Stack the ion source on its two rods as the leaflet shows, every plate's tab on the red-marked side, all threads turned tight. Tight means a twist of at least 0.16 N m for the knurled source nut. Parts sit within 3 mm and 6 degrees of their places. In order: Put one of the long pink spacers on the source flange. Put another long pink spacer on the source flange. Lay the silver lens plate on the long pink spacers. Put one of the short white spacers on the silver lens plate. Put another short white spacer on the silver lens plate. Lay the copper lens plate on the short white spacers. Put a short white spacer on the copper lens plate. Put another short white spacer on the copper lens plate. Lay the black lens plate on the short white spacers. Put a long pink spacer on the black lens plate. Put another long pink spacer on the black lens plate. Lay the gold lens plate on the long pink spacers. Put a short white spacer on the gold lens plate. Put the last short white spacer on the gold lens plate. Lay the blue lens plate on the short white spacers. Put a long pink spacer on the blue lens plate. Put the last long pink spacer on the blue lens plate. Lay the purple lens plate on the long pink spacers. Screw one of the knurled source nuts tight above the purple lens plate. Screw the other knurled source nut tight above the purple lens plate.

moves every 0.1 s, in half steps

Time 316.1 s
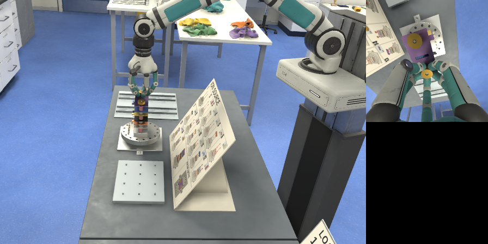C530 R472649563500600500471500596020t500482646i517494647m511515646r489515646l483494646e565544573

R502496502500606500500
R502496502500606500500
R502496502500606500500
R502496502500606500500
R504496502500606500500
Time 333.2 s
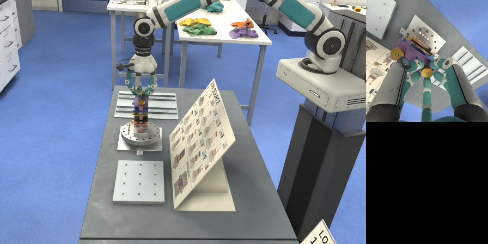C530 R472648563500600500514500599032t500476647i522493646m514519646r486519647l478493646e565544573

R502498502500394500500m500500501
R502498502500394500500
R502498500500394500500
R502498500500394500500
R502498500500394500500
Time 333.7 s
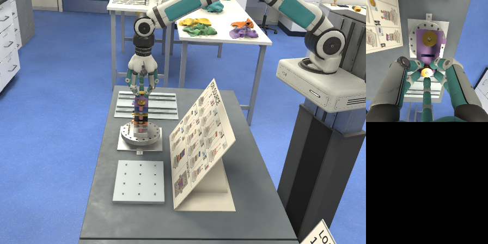C530 R472648563500600500425500566032t500476647i522493646m514519647r486520647l477493647e565544573

R502498502500394500500l499500500
R502498502500394500500
R502498502500394500500
R502498500500394500500
R502498500500396500500
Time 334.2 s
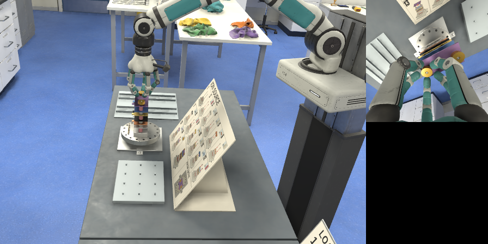C530 R472648563500600500404500474032t500476647i522493646m514519647r486520647l477493647e565544573

R502498500502396500500
R502498502502404500500t500502500i499500501m499498500r501498500l503500500
R502498502500442500500t500505500i496501501m497496500r503495500l505501500
Rt500505500l505501500
Rt500505500i494502500m497496500r503495500l505502500
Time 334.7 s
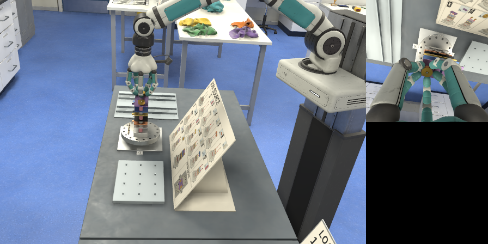C530 R472648563500600500439500421025t500479647i520493647m512517647r488516647l480494647e565544573

Rt500505500i494502500m497496500r504495500l505502500
Rt500500499i498500499m499499499r501499499l506502499
R502500500500510500500t500506497i492503495m495494496r505493495l508502496
R502500500500542500500t500514492i481506488m488485489r512484488l518506489
R502498500500574500500t500521487i472509480m483477481r517476480l527508480
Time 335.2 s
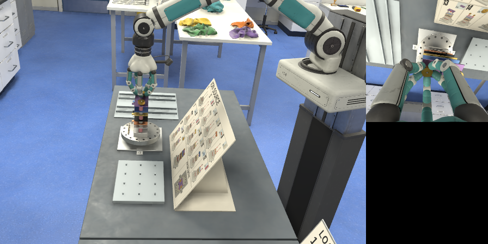C530 R472648563500600500429500430021t500481647i518494647m511515646r489514647l483495647e565544573

R502498500500590500500t500521487i471510479m482476480r518476480l528508479
R502496500500592500500l527508480
R502496500500592500500i471509480
R502496500500590502500i471508480
R502496500500590502500
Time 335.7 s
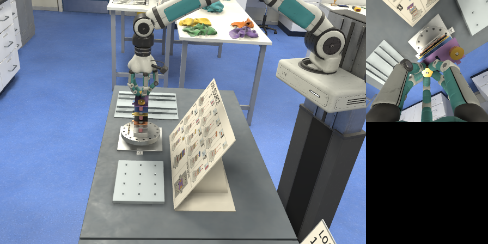C530 R472649563500600500400500506019t500482646i518495646m511514646r489513646l484495646e565544573

R502496498500592500500
R502496500500592500500
R502496500500590500500
R502496500500580502500
R500496500500572502500
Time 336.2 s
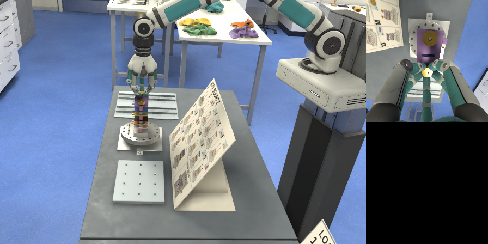C530 R472649563500600500437500577019t500482646i517495646m511514646r489513646l484495646e565544573

R500496500500568500500
R500496500500564500500
R500496500500556500500m480479481r517477481l528505481
R502496500500548502500i474513481m478481481r515475481l529502481
R502496500500542502500i475515481r513474481l530499481
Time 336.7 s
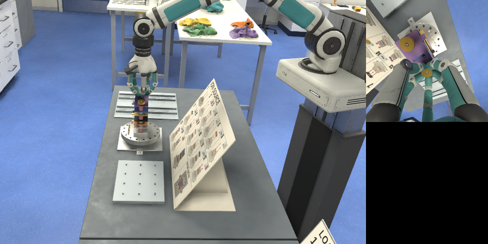C530 R472649563500600500487500599019t500483646i515490646m514511646r493516646l483500646e565544573

R502496500500542500500i476516481m476483481r512473481l530497480
R502496500500542500500
R502496500500544500500i476518481m475484481r511473481l531495480
R502496500500544500500
R502496500500540500500i477520481m474484481r509472481l531493481
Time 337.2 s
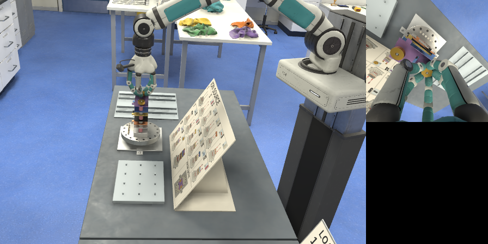C530 R472649563500600500525500597019t500482646i515490646m512513646r494516646l483499646e565544573

R502496500500530502500
R500496500500522502500i477522480r508471481l531491480
R502498500500500500500i478523480m476482480r506470481l531494480
Rt501519488i480522481m477481479r506468479l522512483
Rt500518489i483521484m480479480r508467479l520521483
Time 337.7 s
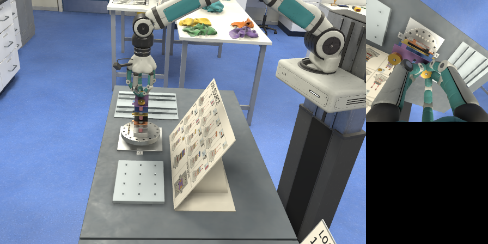C530 R471649563500600500536500593019t500484645i512492645m508514645r491518647l489485644e565544573

R510498501
Rt500518489i482514486m482480482r509467478l521520482
Rt500519488i483503490r509467478
R510500499500508498500i484499491m483480482l522521481
R510500499500518498500i484498491l522522481
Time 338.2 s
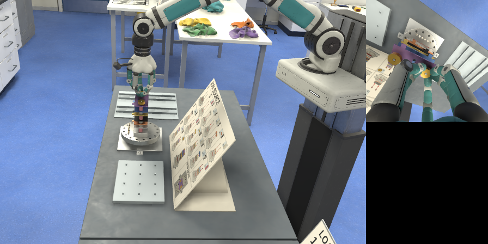C530 R471649563500600501538500593019t500484645i513506643m508514645r491517647l488485645e565544573

R510500499500524500500i484497492m483481483r509467478l522523481
R510500499500526500500t500518489i486500492m485483485r511470479l522519482
R510500499498520498500t500508496i493499497m492493495r504485493l510508494
Rt500499500i500501499m499501500r499499500l499500500
R510500499i500501499r497500500
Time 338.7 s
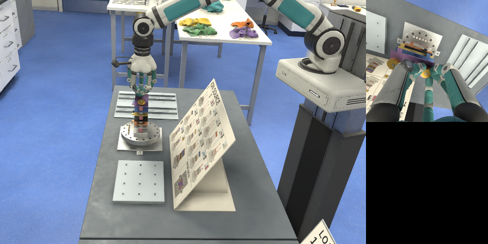C530 R471648563500600500553500585020t500483646i515504644m511513646r493519647l489484644e565544573

Ri500501499m498502499l498500500
Rt500500499i499501499m498501499r497500500l498501500
Rt500499499i500501499m499501499r498501500l498500500
Rt500494500i504498500m501504499r495504500l493501501
Rt500492500i508494500m504505499r495503499l492501501
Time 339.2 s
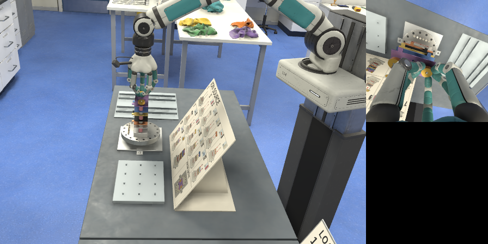C530 R472648563500600500553500585027t500480645i519504644m511517646r489520647l485484645e565544573

R504500500500500500500t500494501i509492502m505506500r496502500l491506502
Rt500498501i507488502m503503501r498500500l494506501
Ri502493502l496506501
Ri499496501r499499500
hold
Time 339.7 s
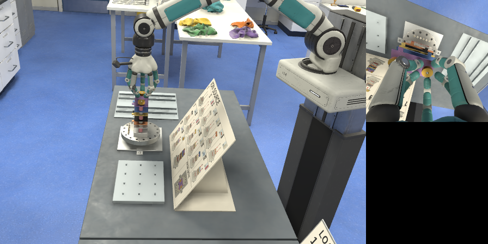C530 R472649563500600500553500585036t500474647i526492646m515522646r485522647l476491646e565544573

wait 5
R504500502
hold
R502498502
hold
Rt500499500m501500500l499500500
R502486500t500496500i504499500m503503500r498503500l496499500
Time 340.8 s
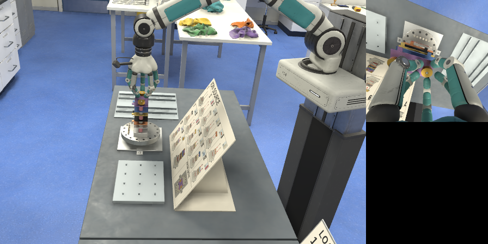C530 R472649563500600500553500585037t500474647i525492647m515522646r485521647l476492647e565544573

R504468500t500492500i507497500m505505500r496506500l492498500
R510444503t500490500i510496500m506508500r494508500l490497500
R516426503t500490500i510497500m506508500r494508500l490497500
R524418503i507498500
R536422504
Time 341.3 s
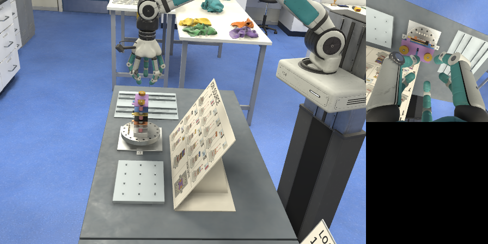C530 R475634563500600500553500585059t500462647i536489647m522530646r478530647l465488647e571536574

R548430507r499502500
R560438508
R568450510
R572460510
R562472510
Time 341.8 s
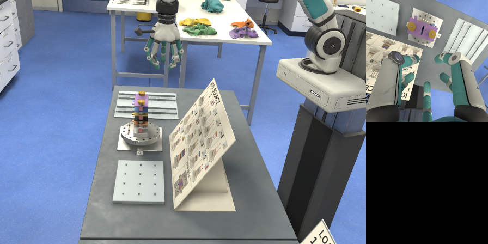C530 R492618566499600500553500585062t500461647i537488647m523531646r477532647l463488647e586521575

R546484507
R528492504
hold
hold
hold
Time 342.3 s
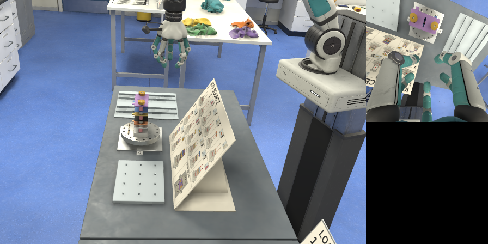C530 R497617566500600500553500585062t500461647i537488647m523531646r477532647l463488647e592517576

R486508501500492500500t500501500i499500500r500499500l501500500
R472520498500484500500t500505500i496501500m498497500r502496500l504501500
R460530498500476498500t500508500i493502500m496494500r505493500l507502500
R454532495500470500500t500510500i490503500m494492500r506491500l510503500
R454534495500466500500t500506500i490503500m494492500r503496500l505502500
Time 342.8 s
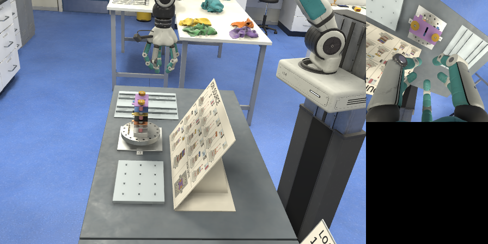C530 R487624565501600500535499593046t500470647i530490647m519526647r482525647l470490647e583523575

R456536495500466502500t500506500i495502500m497496500r503496500l505502500
R456538497500466502500i496501500m497496500r503497500l504502500
R458538497500464500500t500505498i495502498m497496498r505494498l507502498
R460542498500464500500t500501500i499500500m499499500r501499500l501500500
R466546496500468502500r500499500l501500500
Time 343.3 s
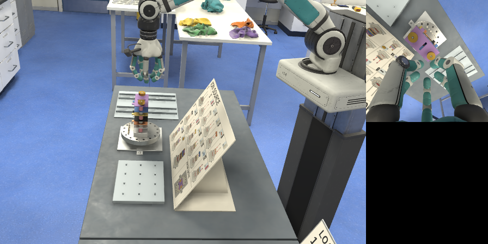C530 R476634564501600501506499600034t500475646i523492646m515520646r486520646l476492646e571535574

R474554496498474502500
R484560499498482502500
R492554502500492502500
R498540502
R502520500
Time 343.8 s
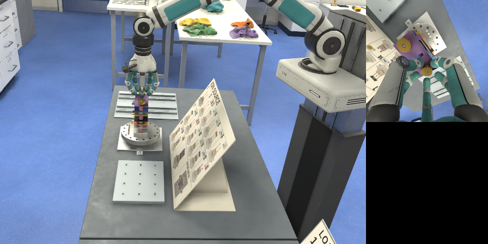C530 R472649563500600500493500600036t500474647i525492647m515521646r484521647l475492647e565544573

R504506500500500500500
hold
hold
R500496500t500502500i498501500m499499500r501499500l501501500
Rt500505500i495502500m497496500r503496500l505502500
R502498500500502500500t500505500
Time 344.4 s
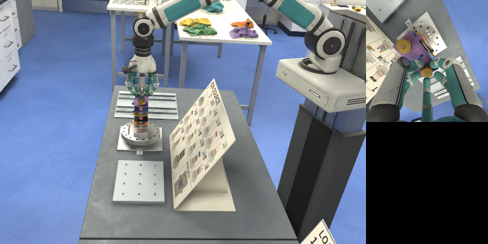C530 R472649563500600500493500600031t500477647i522493647m514520647r486519647l477493647e564544573

R502498502t500506500i495502500m497496500r503496500l505501500
Rt500505500i495502500m497496500r503496500l505501500
R502498502500502500500t500506500i495502500m497496500r503496500l505501500
R502498502500510500500t500500499i495502500m497496500r504496500l505502500
R502498502500520500500t500505497i495501497m497496497r503496497l505502497
